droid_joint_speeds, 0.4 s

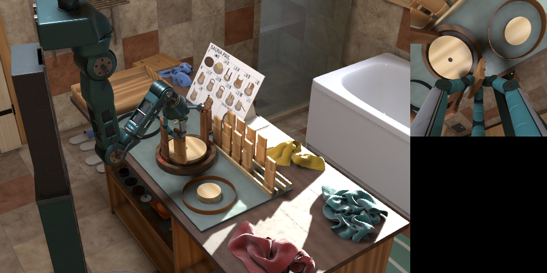R joints -18 -4 138 15 -93 163, 358 124 1049, 6 3 -100, -74 -67 -6, 11, tips 0 -17 152, 11 6 150, -10 6 150. Torso joints 825. Base. Camera -20 -1516 2184, 23 79 -56, 96 -29 -1

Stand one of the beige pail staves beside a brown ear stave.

[-0.24, -0.16, 0.08, -0.07, 0.12, 0.07, 1.00, 0.000, 0.003, -0.002, 0.003, 0.000, 0.002, -0.003, 0.000, -0.001, 0.000, 0.000, 0.000, 0.000]
